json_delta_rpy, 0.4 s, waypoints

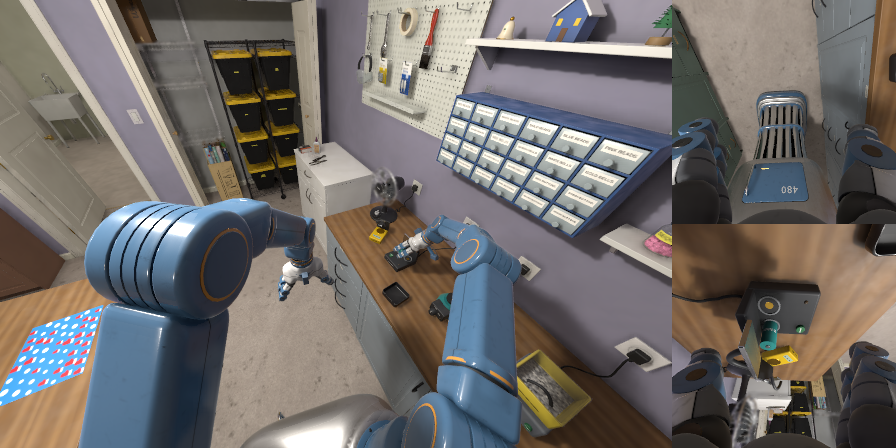R 611 -520 150, 46 9 -88, -18 98 1, 115, tips 0 -72 116, 15 70 117, -15 70 117. L 446 -39 295, 0 0 -100, 0 -100 0, 115, tips 0 72 116, 15 -71 117, -15 -71 117. Camera 62 -23 862, 72 -20 -66, -27 -96 0

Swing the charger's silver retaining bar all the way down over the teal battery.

{"right": {"position": {"x": -2.4, "y": 12.7, "z": -13.3}, "rotation": {"roll": 3.4, "pitch": 0.6, "yaw": 0.1}}, "left": {"position": {"x": -0.1, "y": 0.0, "z": 0.1}}}
